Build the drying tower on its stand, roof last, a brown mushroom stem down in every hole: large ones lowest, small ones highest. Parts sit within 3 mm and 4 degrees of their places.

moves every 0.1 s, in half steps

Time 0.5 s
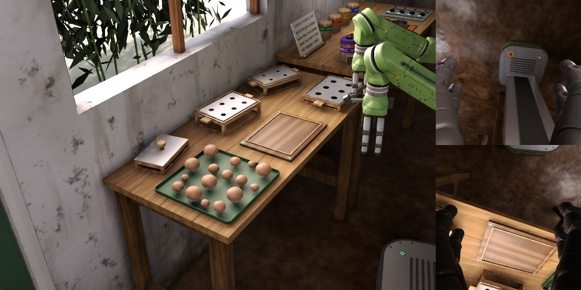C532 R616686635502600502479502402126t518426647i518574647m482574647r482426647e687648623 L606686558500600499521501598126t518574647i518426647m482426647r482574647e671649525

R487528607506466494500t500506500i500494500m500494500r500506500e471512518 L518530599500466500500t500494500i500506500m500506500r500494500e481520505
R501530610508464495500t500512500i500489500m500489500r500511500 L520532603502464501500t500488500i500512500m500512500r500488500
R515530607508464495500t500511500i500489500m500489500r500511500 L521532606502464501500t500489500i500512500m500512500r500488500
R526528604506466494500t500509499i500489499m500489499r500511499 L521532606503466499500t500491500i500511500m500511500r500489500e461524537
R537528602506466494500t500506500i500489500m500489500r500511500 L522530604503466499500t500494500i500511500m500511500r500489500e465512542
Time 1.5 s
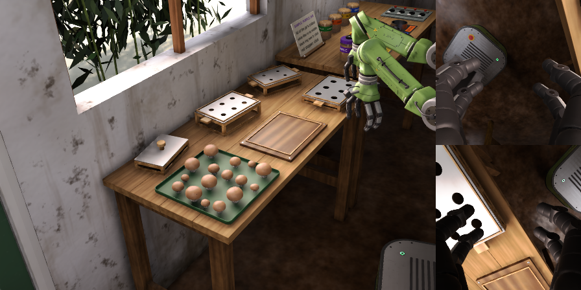C532 R632702688510599512542507410077t518450647i518543647m482543647r482457647e684652631 L616704613500600499458501591076t518550647i518458647m482458647r482542647e653661547

R568528581505466491500t500508500i500495500m500495500r500505500 L518532602502466501500t500491500i500505500m500505500r500495500
R575528577504466489500t500509500i500495500m500495500r500505500e512500507 L518532602502464501500t500491500i500504500m500504500r500496500e489506542
R579528575504466489500t500509500 L518530602504464500500t500492500i500502500m500502500r500498500
R579528571504464489500t500502500i500492499m500492499r500508499 L518530602503464499500t500499500i500508499m500508499r500491499
R578528568504466489500t500512498i500477495m500477495r500523495 L518530599503466499500t500488498i500523495m500523495r500477495
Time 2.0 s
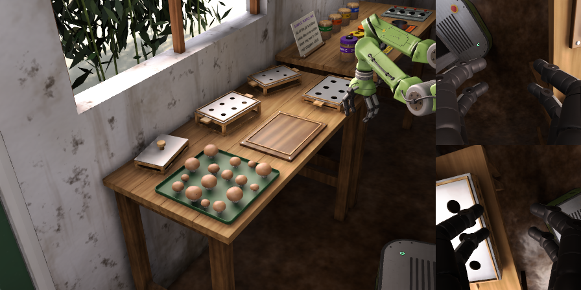C532 R650709707513598518566505425059t518461647i518536647m482536647r482464647e687653634 L621711638500600499434501575059t518539647i518464647m482464647r482536647e648660567

R578528565502468489500t500502500i500498500m500497500r500503500 L516530594502468501500t500497500i500503500m500503500r500497500
R568526555503472490500t500502500i500506501m500506501r500494501 L513524580503472502500t500498500i500494501m500494501r500507501
R552524538502480492500i500513502m500513502r500487502 L511518560504478500500r500513502
R532518517503488495500 L507510535504486500500
R514506504 L502502513
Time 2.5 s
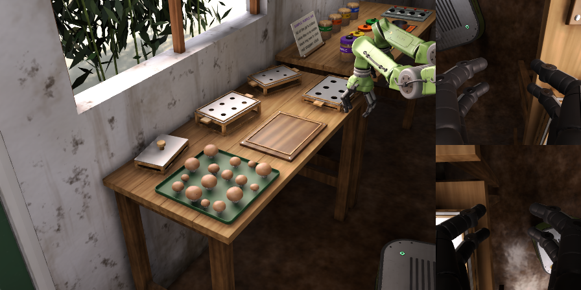C532 R665716720516596522581500442056t518464646i518536646m482536646r482464646e689655636 L624717657500600499419500559055t518536647i518465647m482465647r482536647e647654583

hold
hold
hold
hold
R501498498
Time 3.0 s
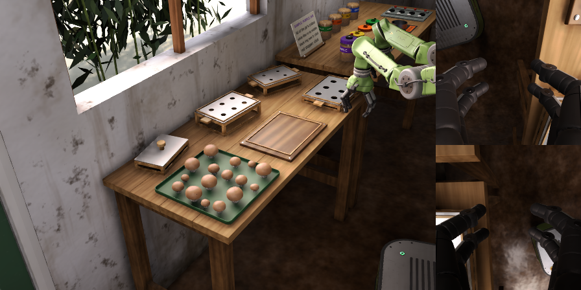C532 R665716720516596523581500442056t518464646i518536646m482536646r482464646e689656636 L624717657500600500419500559056t518536647i518464647m482464647r482536647e647655583

hold
R502496497
hold
hold
hold
B501500500
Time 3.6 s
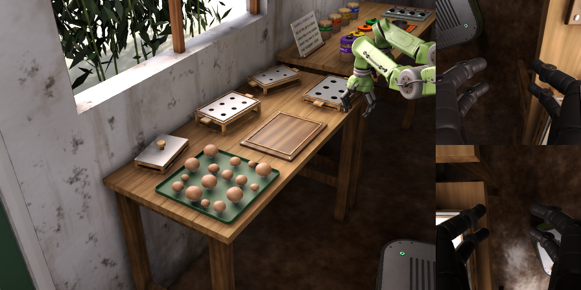C532 R665716720516596523581500442056t518464646i518536646m482536646r482464646e689655636 L624717657500600500419500559056t518536647i518464647m482464647r482536647e647655583

B507497499
B518493498
B531488498
B541484497
B548480496
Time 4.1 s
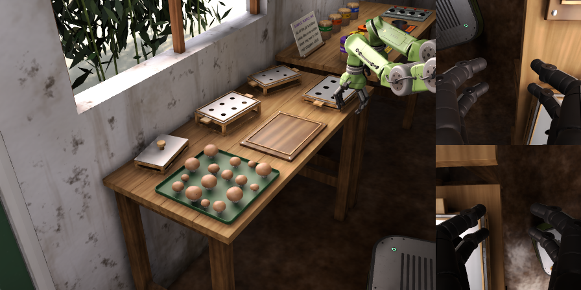C532 R658716727516596523581501441056t518464646i518536646m482536646r482464646e680656644 L616717664499600500419499559056t518536647i518464647m482464647r482536647e638654591

B553478495
B553478496
B551480496
B545482496
B537485497
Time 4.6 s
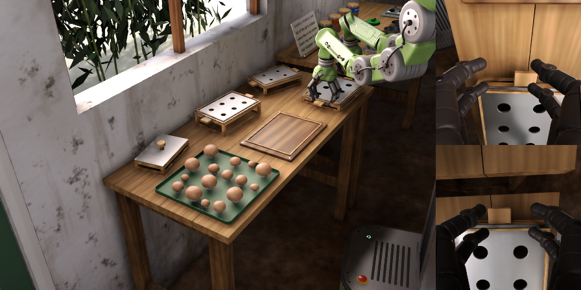C532 R637716748517596522580500440056t518464646i518536646m482536646r482464646e660655663 L595718686500600500420500560056t518536647i518464647m482464647r482536647e617655611

B527490498
B515495499
hold
hold
hold
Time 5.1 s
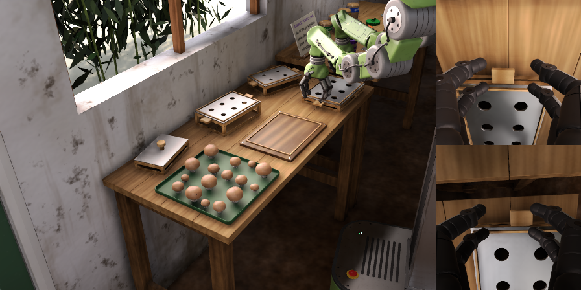C532 R632716753517596522580500439056t518464646i518536646m482536646r482464646e654655668 L589718691500600500421500561056t518536647i518464647m482464647r482536647e611655616

hold
hold
hold
hold
hold
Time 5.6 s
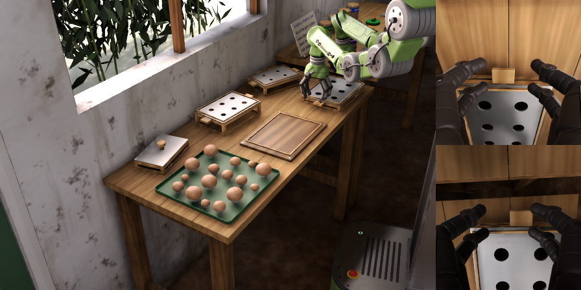C532 R632716753517596522580500439056t518464646i518536646m482536646r482464646e654655669 L589718691500600500421500561056t518536647i518464647m482464647r482536647e611654617

hold
hold
R514496499
R524494503
R528498503
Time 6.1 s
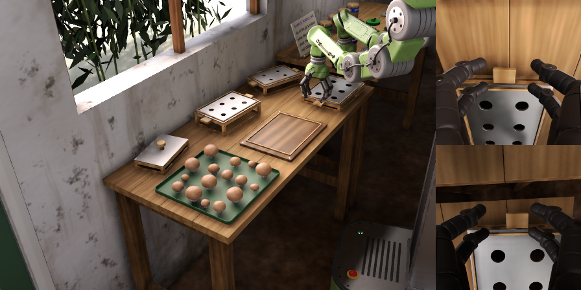C532 R635716753517596522580500439056t518464646i518536646m482536646r482464646e655655668 L589717691500600500421500561056t518536647i518464647m482464647r482536647e611655617

R525502501
R515502498
hold
hold
hold
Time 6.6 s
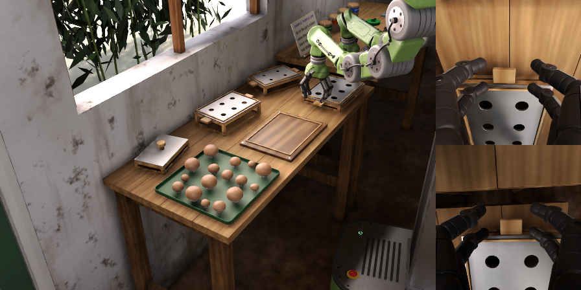C532 R638716753517596522580500439056t518464646i518536646m482536646r482464646e656656667 L589717691500600500421500561056t518536647i518464647m482464647r482536647e611655617

R504516498500502500500t500501500i500499500m500499500r500501500 L505516496t500499500i500501500m500501500r500499500
R508534495i500498500m500498500r500502500 L510534495i500502500m500502500r500498500
R508542495t500502500 L510542495500502500500t500498500
R505538496t500501500 L507538497i500502500m500502500r500498500
R502534497t500501500i500498500m500498500r500502500 L504536498t500498500i500502500m500502500
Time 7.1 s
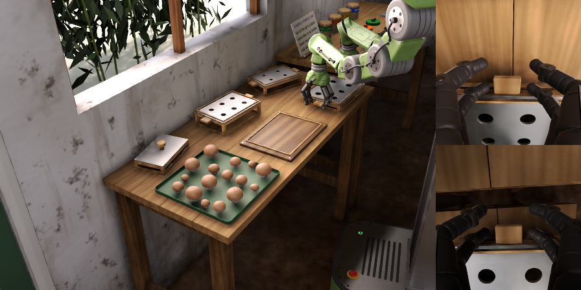C532 R639725753517596522579500439053t518466647i518535646m482535646r482465646e656658667 L591726691500600500421500561052t518534647i518466647m482466647r482535647e611656616

R499530497t500505500i500495500m500495500r500505500 L502532497t500495500i500505500m500505500r500495500
R499520497t500510500i500490500m500490500r500510500 L501520498t500490500i500510500m500510500r500490500
R502508497t500512500i500488500m500488500r500512500 L499508497t500488500i500512500m500512500r500488500
Rt500508500i500492500m500492500r500508500 L501500498t500492500i500508500m500508500r500492500
Rt500501500i500498500m500498500r500502500 Lt500498499i500503499m500503499r500498499
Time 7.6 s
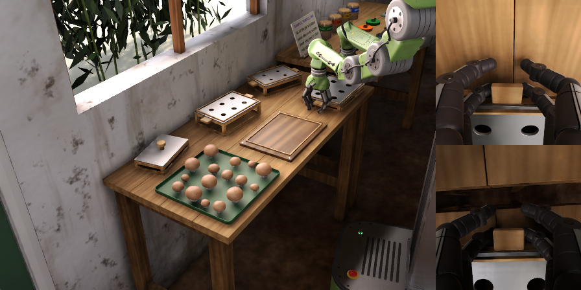C532 R639729753517596522579500439030t518478647i518523647m482523647r482477647e656660667 L591730691500600500421500561029t518522647i518477647m482477647r482523647e611657617

Rt500502500i500498500m500498500r500502500 Lt500498500i500502500m500502500r500498500
Lt500498500i500502500m500502500r500498500
Lt500498500i500502500m500502500
hold
Rt500501500i500499500m500498500r500502500 Lt500499500i500502500m500502500r500499500
Ri500498500 Lr500499500
L500498496t500499500
Rt500501500 L500496496t500499500m500503500r500499500
